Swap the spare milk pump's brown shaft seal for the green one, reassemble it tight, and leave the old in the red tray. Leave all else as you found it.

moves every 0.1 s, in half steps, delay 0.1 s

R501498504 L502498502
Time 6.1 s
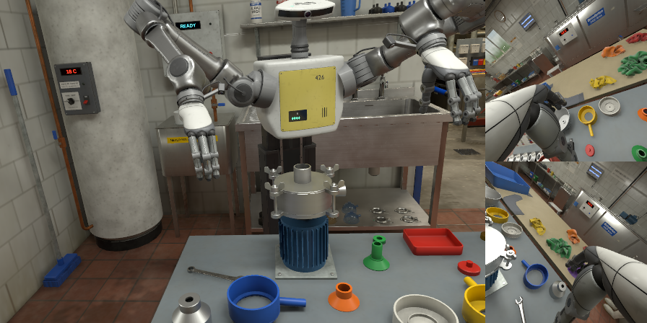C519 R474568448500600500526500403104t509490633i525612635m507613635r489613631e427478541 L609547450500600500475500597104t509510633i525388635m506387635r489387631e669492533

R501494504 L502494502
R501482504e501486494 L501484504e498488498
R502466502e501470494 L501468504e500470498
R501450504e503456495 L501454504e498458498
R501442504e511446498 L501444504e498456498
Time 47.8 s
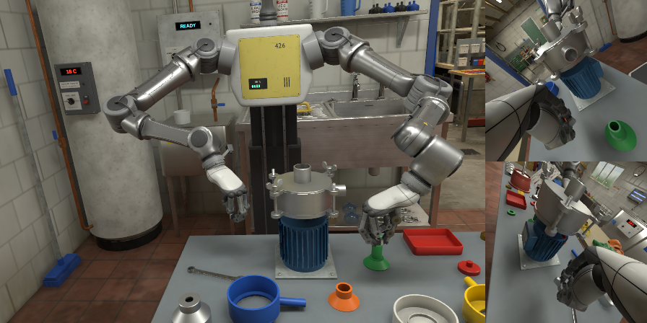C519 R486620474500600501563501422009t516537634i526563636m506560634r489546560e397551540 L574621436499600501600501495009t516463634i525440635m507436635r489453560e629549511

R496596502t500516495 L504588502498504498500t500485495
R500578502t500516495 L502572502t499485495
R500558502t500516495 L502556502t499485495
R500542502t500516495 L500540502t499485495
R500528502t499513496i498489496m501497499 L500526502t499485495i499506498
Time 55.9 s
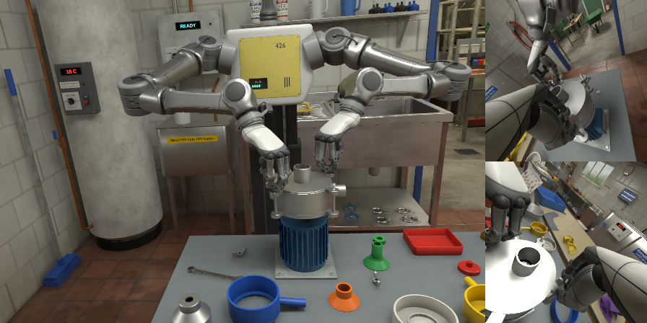C519 R513583449500600499556500417010t516535634i526562635m506562636r489544568e420532513 L552583474500600500583500556010t516463634i525435635m507437635r489457566e652539526

R473468533500494500500t501512497m500492497r500500497 L536462523500494500500t500488497i499506498r500499497
R462486548500492500500t501512496r500501497 L555486533500492500500t500488496r500499497
R453516557502490500500t501513496i498493498r500501497 L562528536500490500500t501486495i499506498m499508496
R453542557502490500500t501515495i498492497m499492496r500501497e449516539 L557566533500490500500t501486495r500499498
R458570546502492500500t501517495i498491497m499491496r500501498e461532538 L544596524t501486495
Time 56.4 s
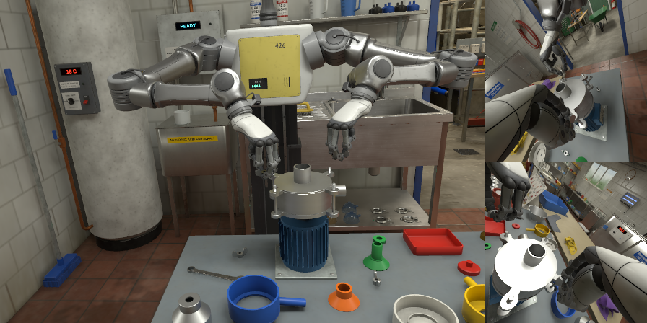C519 R506579458500600499560499420010t516536634i526563635m507562636r489545563e411529518 L562579479500600499580500560010t516463634i525436635m507438635r489455562e661532535

R469586533500494500500t501517495e477544532 L532608517500496500500t501486496i499507498r500498499
R482598520t501517495m500491496r500501499e493558527 L521616512500496500500t500486495
R489602511500498500500t501516495r500501499e506564522 L515618511t500485495
R497602506t501516495 L509618509500498498500t500485495i499507497
R498602504t501516495 L505616506t500485495
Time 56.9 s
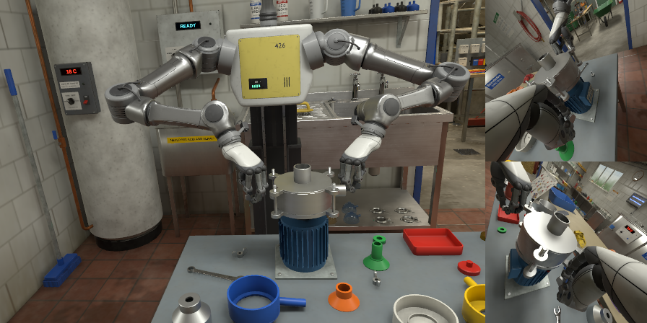C519 R500601465500600500564500423009t516536634i526562635m507561636r489546560e405541526 L571606483500600500577500564009t516462634i526436635m506438635r489453560e663546548

R498604502500500500500t501516495 L502618504t500485495
R498604502t500516495 L500614502t500485495
R498604502t500516495 L498602504t500485495
R498600502t500516495 L498582502t500485495
R500586502t500516495e528548515 L498558502t500485495
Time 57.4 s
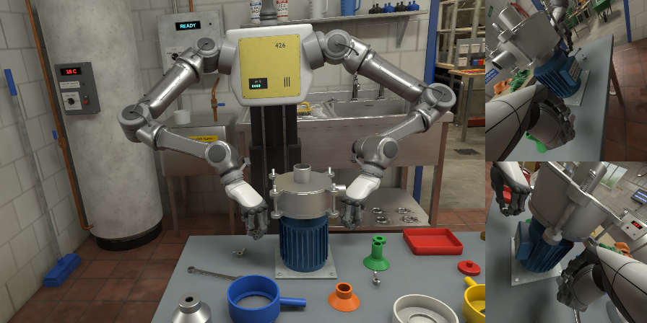C519 R499628465500600501564501423009t516536634i526562635m507561636r489547560e410558531 L572636484500600501577499564009t516462634i526436635m506438635r489453560e657563553

R500570502t500516495e525536510 L500540502t500485495
R498550502t500516495 L500524502t500485495
R498534502t500516495 L498514500t500485495
R498520502t500516495 Lt500485495
R500512500t500516495 Lt500485495
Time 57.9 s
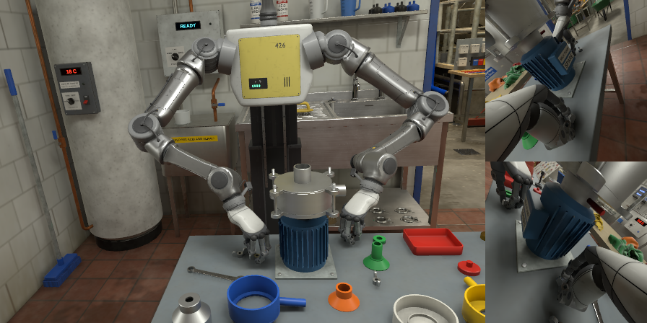C519 R499645465500600500564500423009t516536634i526562635m507561636r489547560e416567535 L572646484500600500577500564009t516462634i526436635m506438635r489453560e653568555

R500508500t500516494 Lt500485495
Rt500517495m500492497 Lt500485495
R498508500t500517495 Lt500485495
Rt500517495 L500506502t500485495m500507497
Rt500513496i499494498m499495498 Lt500488497i499505499m500505498
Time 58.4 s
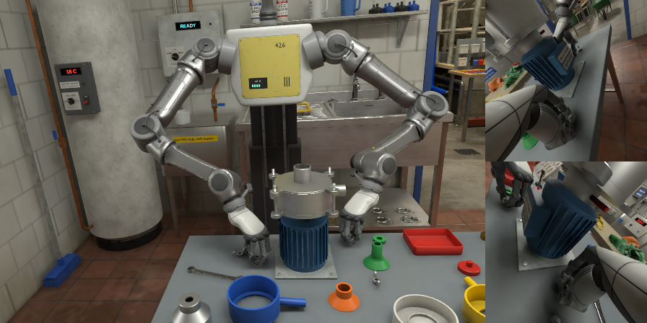C519 R500646465500600500564500423010t516535634i526562635m507560635r489547560e416568535 L572646484501600500577499564009t516463634i526436635m506438635r489453560e653568555

Rt500505499i500498499m500498499 Lt500496499i500502499m500502499
Rt500499500i500501500m500501500 Lt500501500i500499500m499500500
Lm500499500
Rt500499500i499501500m500501500 Lt500501500i500499500
Rt500499500m500501500 L500506502t500502500i500499500m500499500
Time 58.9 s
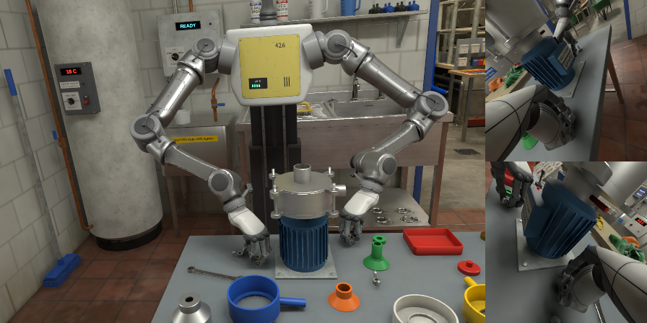C519 R500646465500600500564500423012t516534634i526563635m507561635r489547560e416568534 L572646484501600500577500564011t516463634i526435635m506437635r489453560e653568555

Rt499496500i500503500m500504500 Lt499504500i500497500m500497500
Rt499492500i500509500m500510500r500499503 Lt499509500i500492500m500490500r500501503
Rt498488500i500514500m500516500r500499506 Lt498514501i500486501m500485500r500501506
Rt498486500i500515500m500516500r500499506 Lt497520501i500480501m501481500r500501506
Rt498486501i500513500m500512500r500499506 Lt496523500i499478500m501480499r500501506
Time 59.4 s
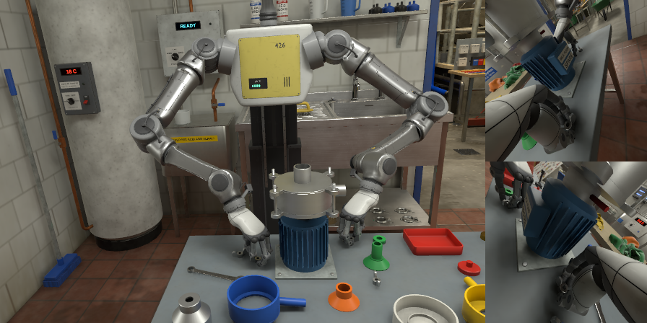C519 R500646465500600500564500423022t515531633i525569635m507570635r489546563e416568535 L571646484500600500577500564022t516468633i526429634m506428634r489454563e653569555

Rt498489501m500507500r500499505 Lt496523499i498477499m500485499r500502505
Rt500499501i500501501m500499501r500498504 Lt497518499i499483499m500497501
Rt500502501 Lt499506500i500496500m500501501r500501502
Lt500498501i501506501m500504501
Ri501496500m500496500 Lt501491501i501509501m500504501
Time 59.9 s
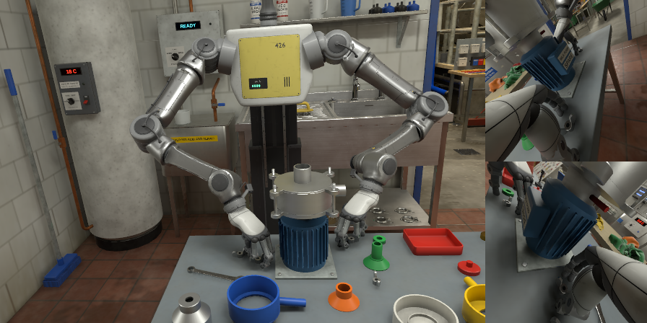C519 R500646465500600500564500423040t514523634i525580635m507580635r489543571e416568535 L571646484500600499577500564073t511495633i524402634m507410634r489456571e653569555

Rt500501500i500499500m500499500 Lt501494501i501507501
Rt500507499i500497500m500497499r500501499 Lt501494501i500506501m500503501
Rt501514497i499494499m500494498r500500497 Lt501495500
Rt501518496i499492499m500493498r500500497 Lt501495500
Rt501513497i499491499m500494499r500500497 Lt501495500
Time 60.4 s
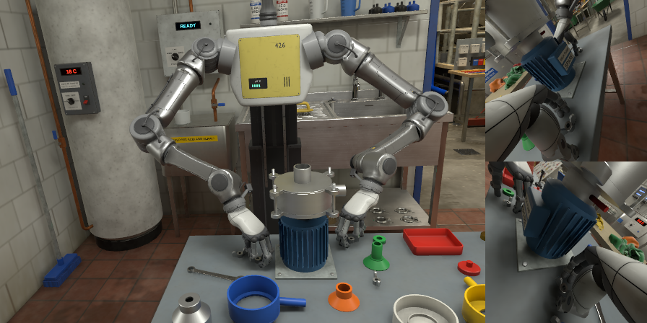C519 R500646465500600500564500423030t515530633i526578635m507574634r489544570e416568535 L571646484500600499577501564061t512489634i526411636m507413635r489456571e653569555

Rt498490503i500499501m500504502r500500503 Lt500495500m500503500
Rt497486503 Lt501489499i500506499m500506499r500500498
Lt501482498i499509499m500509498r500500497
Rt499492501i501503500 Lt501482498i499511499m500507499r500500497
Rt499494501 Lt500488499i500507500m500503500r500500497
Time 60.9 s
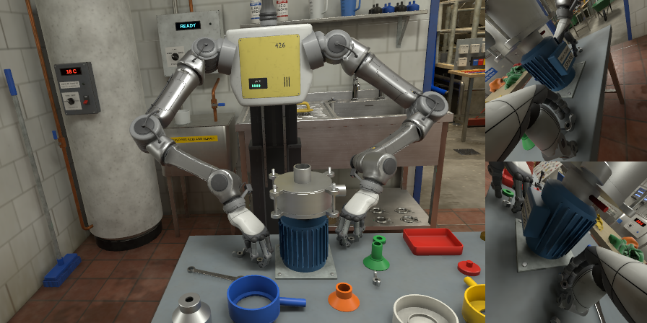C519 R500646465501600499564499423028t515530633i525574635m507575635r489543571e416568535 L572646484500600500577500564047t514480633i525415635m507419634r489456569e653568555

Rt499494501 Lt499500500i500504500m500498501r500500497
Rt499493501i501502501 Lt498514502i501498501m500493502r500500504
R496506502 L502504504i500496501m500493501
R496500502t499493502i500502501 L502498504t498513501
R496490502 L500490502t498510500i500496500m500496500
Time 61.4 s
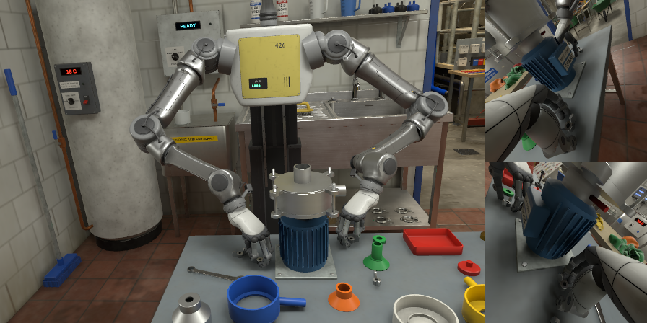C519 R500646465500600500564500423032t515527634i526575635m507575635r489543571e416568535 L571646484500600499577501564044t514477634i525417635m507417635r489457570e653569555

R498470502t499496501 L500470502t499506500m500498500
R498446504t500501500i500499500 L498444500t500501500i500499500m500499500
R495420507t501503499 L498420502t500498500i500501500m500501500e524454480
R491404509t501504499 L498406504
R491392507 L498394502
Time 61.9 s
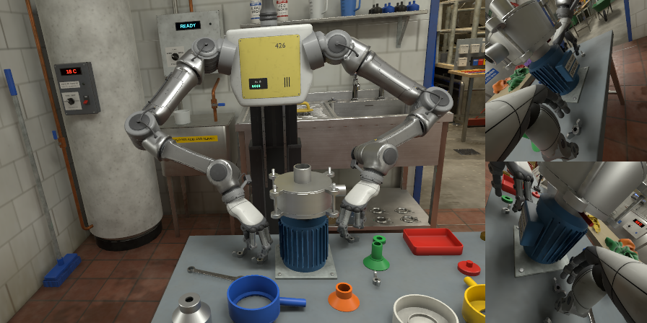C519 R499636465500600500564500423036t514523635i526576636m507575635r489543571e412563534 L572636484500600500577500564056t513486634i525413636m507414635r489456571e657563554

R491386509e466426479 L496386498500502500500
R489380509e468420479 L492382497502504500500
R487380509e470418481 L488384497502506500500
R487380509e472420485 L483384494500510500500
R487380511e477420486 L477386490500512500500
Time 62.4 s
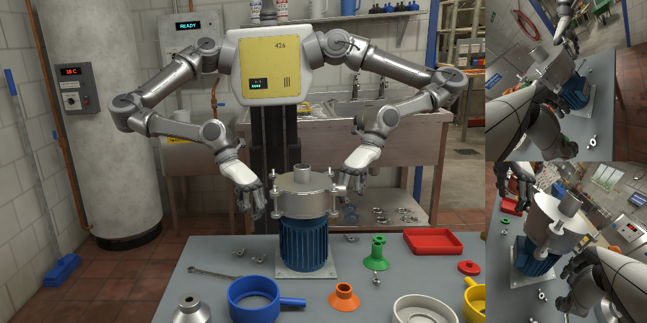C519 R497608467500600499564500423033t514526634i526575636m507575635r489543571e403545530 L570608483501600500578500562054t513485634i525414636m507414635r489456571e663546547

R487380511e477418490 L471388487502516500500
R487382511e479416492 L464394483502520500500
R485386511e482416496 L454398476500526500500
R483394512 L445406471500532502500
R485416509 L432416464500538502500
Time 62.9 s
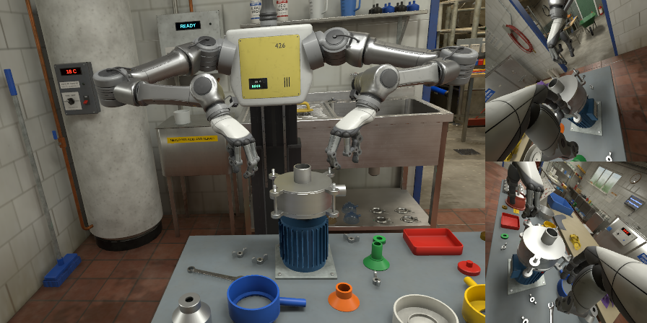C519 R493578470500600499564500423033t514526634i526575636m507575635r489543571e397525528 L563580479501600500587499549054t513485634i525414636m507414635r489456571e661529534

R489444509 L422430459500544500500
R495472507 L411454454500550500500
L409482452502552500500
L418516458500546500500
L434542466500538500500
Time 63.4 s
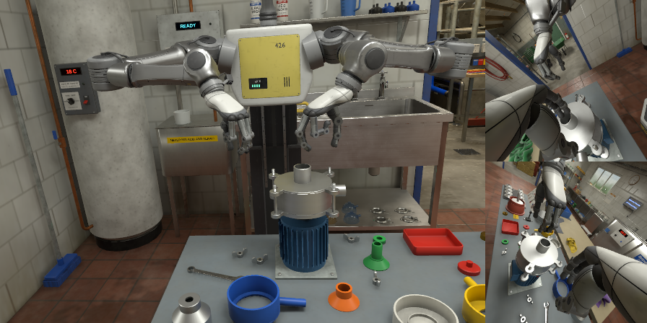C519 R491565471500600500564500423033t514526634i526575636m507575635r489543571e394516529 L543566468501600500599499511054t513485634i525414636m507414635r489456571e643524512

L460554482498524502500
L481552494498512502500
L496546500498504500500
L502538502
L500532502
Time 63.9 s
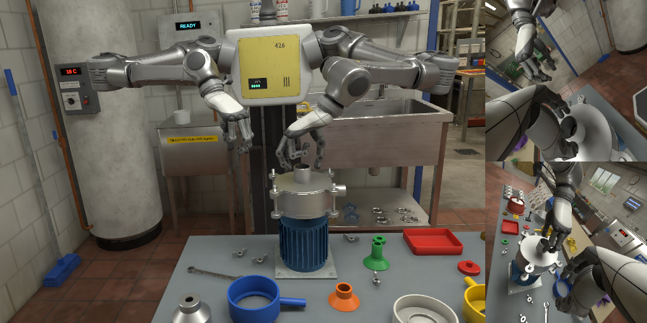C519 R491565471500600500564500423033t514526634i526575636m507575635r489543571e394516529 L533578462500600500600500491054t513485634i525414636m507414635r489456571e630531505

L500530502
L500522502
L500514502
hold
hold
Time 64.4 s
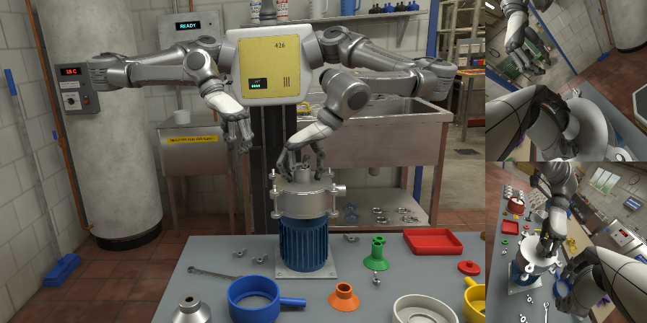C519 R491565471500600500564500423033t514526634i526575636m507575635r489543571e394516529 L532584462500600500600500491054t513485634i526414635m507415635r489456571e630535505

hold
L502502502m500499500
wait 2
Lt500497500i500504500m500503500
Lt501495500i500505500m500505500
hold
Lt501496500i500505500m500504500
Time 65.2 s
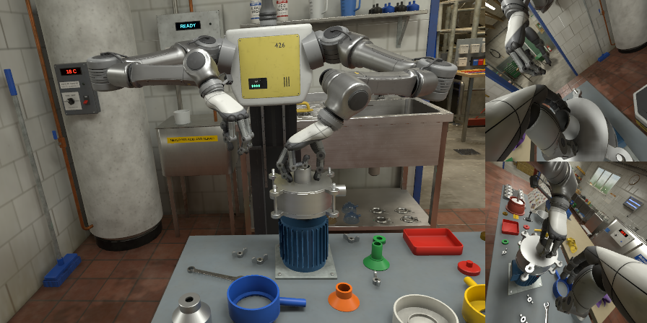C519 R491565471500600500564500423033t514526634i526575636m507575635r489543571e394516529 L532584462500600500600500491050t513482634i526415635m507417635r489456571e630535506

Lt501496500i500505500m500504500
Li500505500m500504500
Lt500497500i500506500m500504500
Lt501497500i500506500m500499500
Lt500501500i500506500m500499500
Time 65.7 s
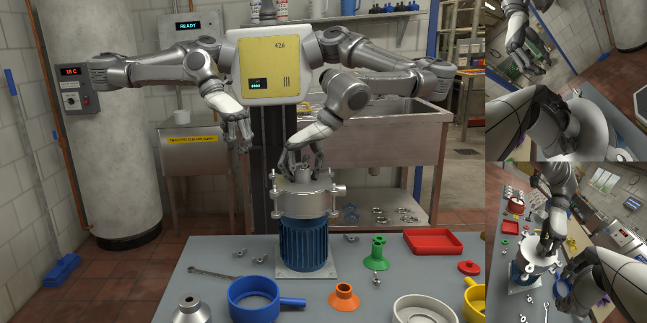C519 R491565471500600500564500423033t514526634i526575636m507575635r489543571e394516529 L532584462500600500600500491041t514478634i526419636m507422635r489456571e630535506

Li499506500
Li499507500
Lt501490499i499507499m500505499
Lt503468491i498517495m499515495r500500497
Lt506451479i497527490m499523490
R502492498 L504498504t507448474i496530489m499525489r500500497
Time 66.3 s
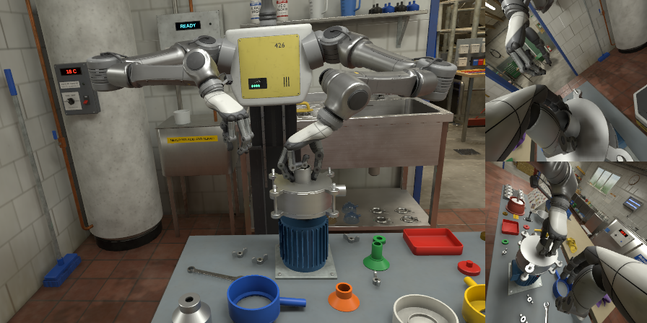C519 R491565471500600500564500423033t514526634i526575636m507575635r489543571e394516529 L532584462500600500600500491036t514476634i526424636m507423635r489456571e630535506

R503480492 L502490504t507448474i496531489m499526489r500500497
R506460481 L502474504t507448474i496531488r500500497
R509436469 L502454504t507449474r500500497
R510420461 L500436504t507448473r500500497
R512410455 L500424504t507448473r500499497
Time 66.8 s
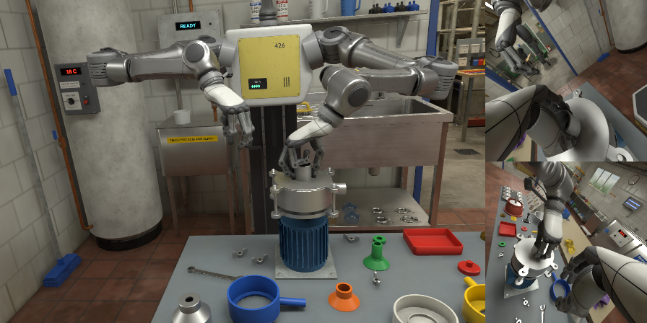C519 R492558466500600500564500423033t514526634i526575636m507575635r489543571e396511527 L533581462500600500600500491034t515474634i527424636m507424635r489456566e631533505

R513412451 L500424504t507448473r500499497
R513420449 L498426502t507448473
R512436453 L490426505500496500500t507448473r500499498
R507456465 L479414508500490500500t507448473
R504476482 L458414520500482500500t507448473r500499499
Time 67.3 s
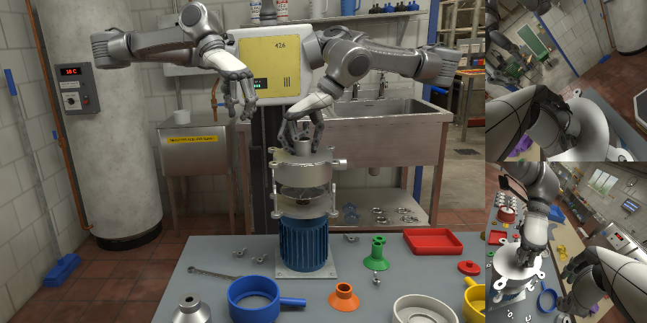C519 R495538453500600501564500423033t514526634i526575636m507575635r489543571e404499520 L532564462500600500600500492034t514474634i528424636m507424635r489455562e631525503

R500488496 L433422531500472500500t507448473r500499499e465462475
Re504496498 L409448539500464500500t507448473e453472470
L398476544500456500500t507448473e437494468
L394504544500454500500t507448473e425514467
L396524544500454500500t507448473
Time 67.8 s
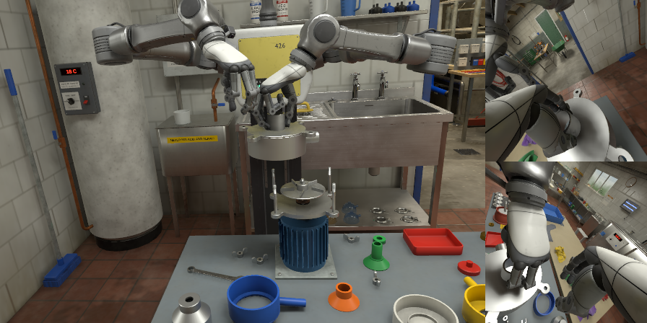C519 R496535451500600500564500423033t514526634i526575636m507575635r489543571e406497519 L515550469500600500598500518034t514474634i528424636m507424635r489454560e622517497

L400542542498456500500t507448473
L403554541498458500500t507448473
L411566541498460500500t507448473
L417574538500464500500t507448473
L425584533500466500500t507448473
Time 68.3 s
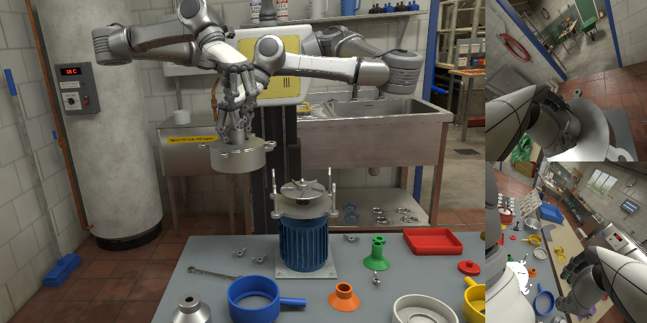C519 R495535450500600500564500423033t514526634i526575636m507575635r489543571e406497519 L489562479500600500584500554034t514474634i528424636m507424635r489454560e598528491

L433590531498470500500t507448473
L442596528498472500500t507448473
L450600525498476500500t507448473
L458606522500480500500t507448473
L466608519500484500500t507448473i494531488e457568536
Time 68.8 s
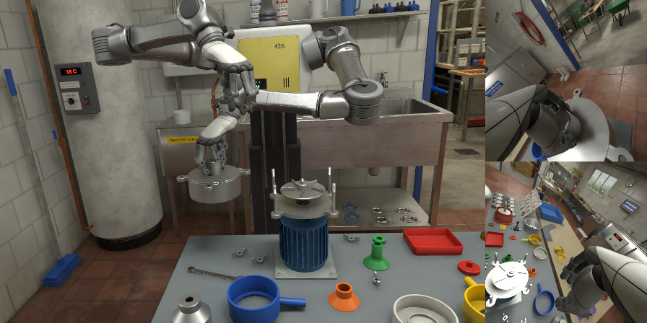C519 R495535450500600500564500423033t514526634i526575636m507575635r489543571e406497519 L472586486500600500567500574034t514474634i528424635m507424635r489454560e577547496

L473612515500488500500t507448473e467562537
L481614512498490500500t507448473e474562541
L489610509500492500500t507448473e482558540
L495600509t507448473e487548535
L499582506500498500500t507447473e491536527
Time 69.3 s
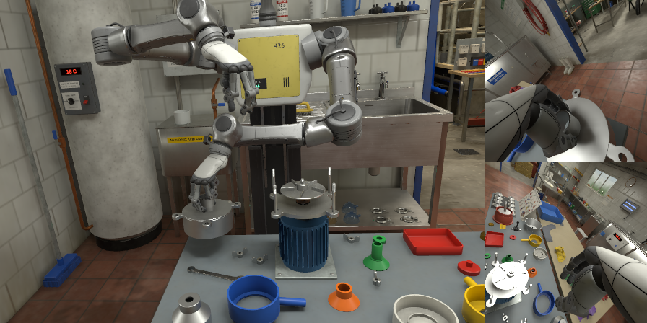C519 R495535450500600500564500423033t514526634i526575636m507575635r489543571e406497519 L464615489500600500559500581034t514475634i525424636m506424635r489454560e569564506

L502558504t507447473e494526521
L504536502t507447473e497518514
L504520502t507447473e497510508
L502508504t507447472e496504502
Lt507448473e498500500
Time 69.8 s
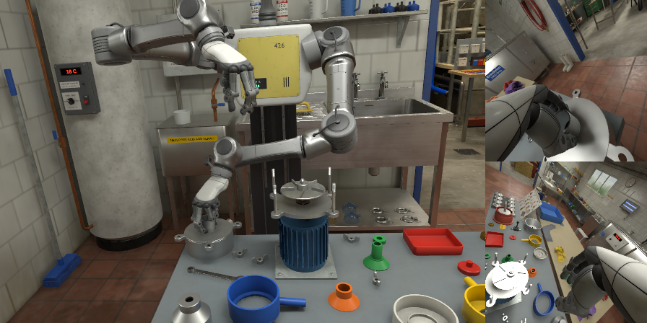C519 R495535450500600500564500423033t514526634i526575636m507575635r489543571e406497519 L464631489500600500558500582034t514474634i525424636m506424635r489454560e568570511

Lt507448473
Lt506448473
Lt506448473
Lt506448473
Lt506448473
R506498503 Lt506448473
Lt506448473
Lt506448473
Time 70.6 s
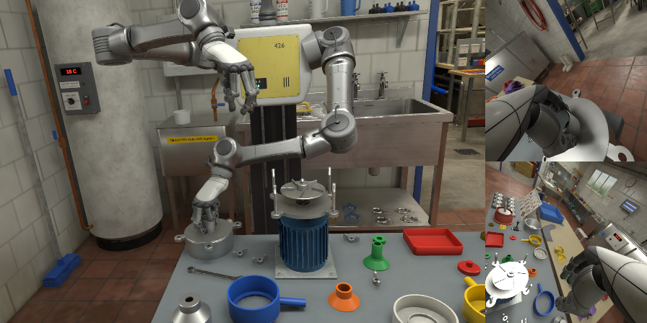C519 R496535451500600500564500423033t514526634i526575636m507575635r489543571e406497519 L464631489500600500558500582034t515474634i525424636m506424635r489454560e567570511

Lt506448473
Lt506448473
L502506502t503459484i497524493m500520493
Lt501485496i499508498m500507498
Lt500500499i500499500m500499500
Lt500501500
Li500499500
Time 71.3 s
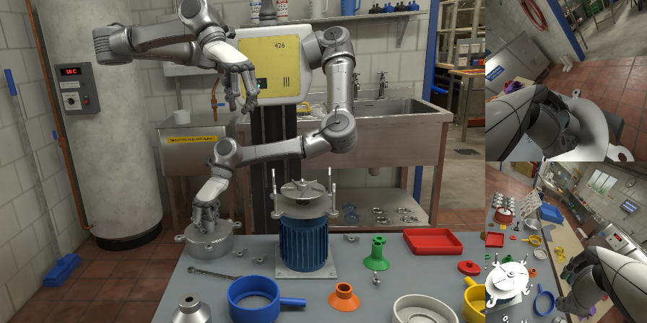C519 R496535451500600500564500423033t514526634i526575636m507575635r489543571e406497519 L464631489500600500558500582037t514476634i525423635m506423635r489454560e567571511

Lt500499500m500499500
Lt500501500i500496501m500497500
Lt499506500i500492500m500493500r500501503
L504504502t498510500i500487500m500490500r500501506
Lt498510500i500485500r500501507
Lt499508500i500488500m501494501r500501506
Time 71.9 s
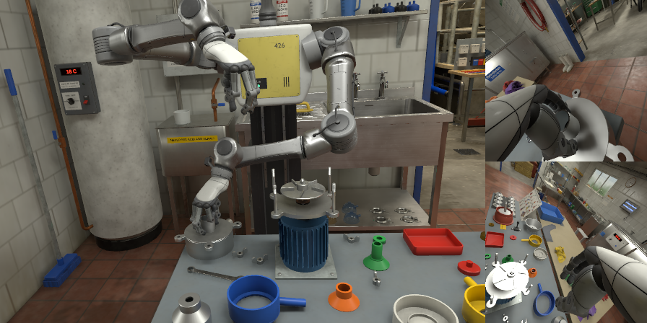C519 R496535451500600500564500423033t514526634i526575636m507575635r489543571e406497519 L464631489500600500558500581053t513483634i525415635m506414635r489455564e568571511

Li500491500r500501505
Lt500499500i500498500m501499501r500501504
Lt501496500i500504500m500501500
L502502502
L502496502i500506500
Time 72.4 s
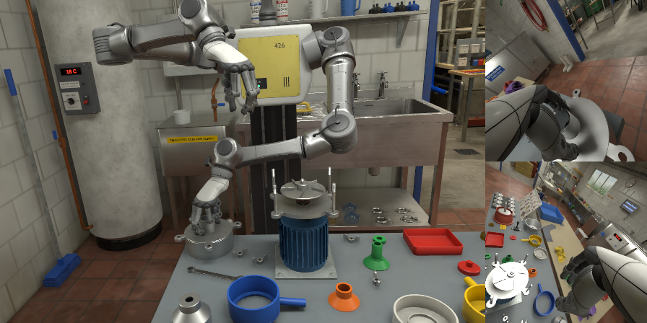C519 R496535451500600500564500423033t514526634i526575636m507575635r489543571e406497519 L464631489500600500558500582060t512487634i525408635m507413635r489456571e568571511

L502488502i500506500
L502472502t501483498i500508500m500508499r500500499
L502456502t503466492i499515498m500517496r500500497e500478484
L502450498500498500500t500503500i500499500m500499500r500501500e500474480
L503448490500496502500t498512502m500493502r500500501
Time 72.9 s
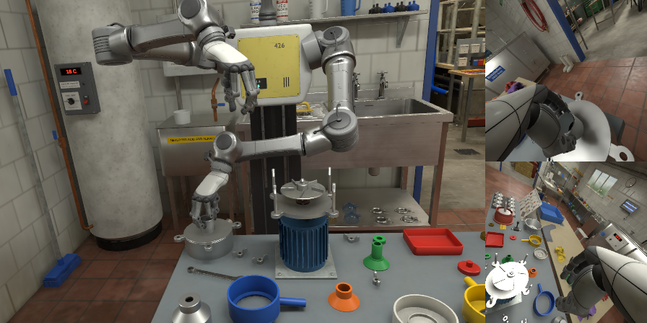C519 R496535451500600500564500423033t514526634i526575636m507575635r489543571e406497519 L464625489500600500558500582036t515472633i525419635m507420634r489456569e568569509

L505452469502492504500t497515502m500492502r500500502
L512466453505490506500t499506501m500497501
L511480451503490506500t500500499
L510490461502492504500t500498499m500501499
L508496479m500501500
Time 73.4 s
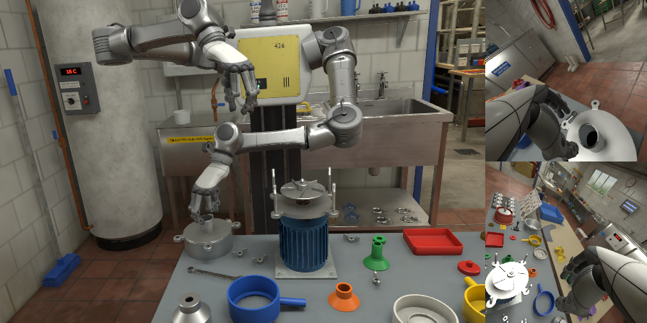C519 R496535451500600500564500423033t514526634i526575636m507575635r489543571e406497519 L465617480497600502552500586055t513485634i525414635m507413636r489456571e570564506

L503496494
hold
L502498502
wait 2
L504500502
hold
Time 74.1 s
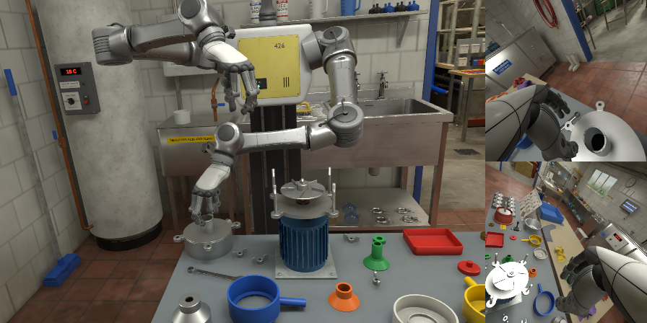C519 R496535451500600500564500423033t514526634i526575636m507575635r489543571e406497519 L466616478496600503551499586054t513484634i525414635m507414636r489456571e570564505

L504498502
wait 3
Li500499501m500501499
Lt499506501i498492502m499512495
Lt497515501i495483501m498528479
Lt497522500i494479499m499534459
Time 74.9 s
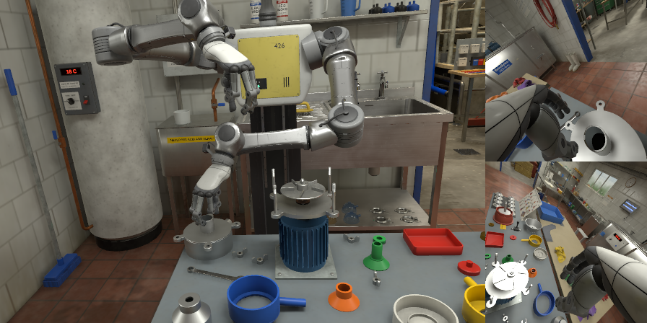C519 R496535451500600500564500423033t514526634i526575636m507575635r489543571e406497519 L466617478496600503551499586055t513485634i525411636m507418634r489456571e571564505

Lt497519498i493483497m501524455
Lm501510469
Lm501501488
Lm501500495
Lt500501500
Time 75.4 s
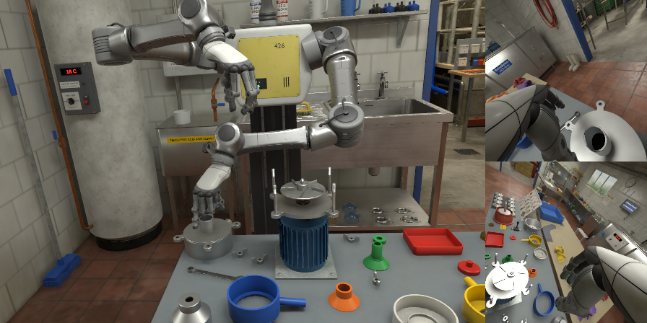C519 R496535451500600500564500423033t514526634i526575636m507575635r489543571e406497519 L466617478496600503551499586071t509509633i516391635m506453582r489456571e571564505

Rt500499500i500502500m500499500
Rt498492502i498511502m499490494
Rt497482502i496520502m499476476
Rt495472500i495529499m499476460
Rt496477498i494524497m499484456
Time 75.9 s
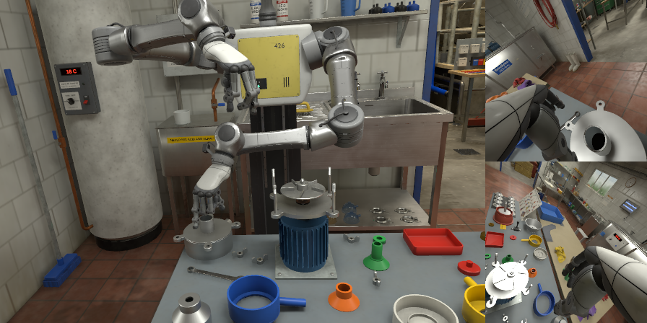C519 R496535451500600500564500423044t512513636i524590638m507557619r489543571e406497519 L466617478496600503551499586073t509510633i516391635m507452580r489456571e571564505

Rt497482497i494515497m500494474
Ri495507498m501499488
Rm501500495
Rm501500496
Rt501505501i500495501 L502500500t501494501i500502500
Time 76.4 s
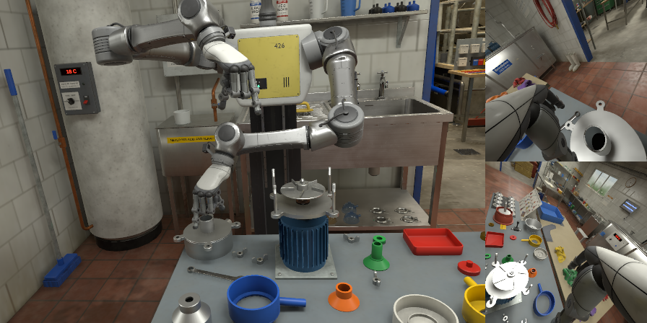C519 R496535451500600500564500423072t509490633i516611635m506547582r489543571e406497519 L466617478496600503551499586072t509510633i516391635m507452580r489456571e571564505

Rt501509501i500492501 L504500498t502490501i500506500
Rt502511500i500490500 L503500494500498502500t502488501i500508500
Rt502510500 L505500487t502489500i500507499
Rt502509500i500497498 L506502483500498502500t502490497i500507499e502494496
Rt502509500i500496499 L508504477500496502500t502490494i500509496e502492496
